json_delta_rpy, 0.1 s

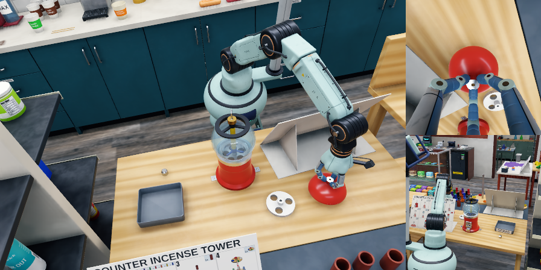R 566 172 95, -1 0 -100, 50 -87 0, 16, tips 0 -16 146, 13 8 146, -15 8 146. Base. Camera 1082 -255 939, -71 3 -70, 16 98 -12

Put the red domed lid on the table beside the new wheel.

{"arm": {"position": {"x": -0.1, "y": 0.3, "z": -8.5}, "rotation": {"roll": 0.6, "pitch": 0.1, "yaw": 0.0}, "grip": 0.01}}
